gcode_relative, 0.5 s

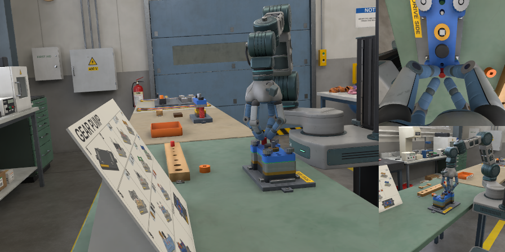R 337 202 965, 0 0 -100, 70 -71 0, 18, tips 0 -18 156, 18 0 156, 0 19 156, -19 0 156. Base. Camera 656 1271 1177, -9 -98 -16, -99 10 -6

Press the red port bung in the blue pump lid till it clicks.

G91 G1 X0.2 Y-0.4 Z4.7 A0.0 B0.0 C0.0 S17.4
M100 (thumb) 0.0 2.8 0.6
M100 (index) -4.9 0.0 -0.4
M100 (middle) 0.0 -2.7 1.1
M100 (ring) 2.3 0.0 0.5
